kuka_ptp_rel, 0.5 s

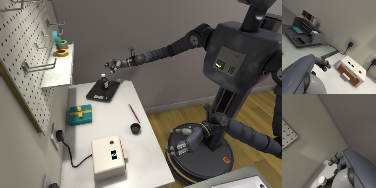R joints -20 51 15 112 -7 -42 141, 529 -528 145, 93 16 -34, 17 -99 0, 39, tips 15 9 124, 16 84 126, 6 44 74, -10 41 66, -21 40 59. L joints 7 27 -35 125 -15 -56 117, 525 86 114, 58 -69 -44, -77 -64 0, 72, tips 15 -3 124, 24 -90 126, 7 -90 125, -10 -40 66, -22 -39 59. Torso joints 632. Camera 860 344 690, -44 -64 -63, -83 55 3

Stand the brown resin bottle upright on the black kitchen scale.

R: PTP_REL {A1 -14.29, A2 12.34, A3 17.49, A4 9.06, A5 22.51, A6 -14.43, A7 -10.41}
L: PTP_REL {A1 0.06, A2 -0.02, A3 -0.01, A4 0.09, A5 0.04, A6 -0.15, A7 -0.05}
L: GRIP(72.3)
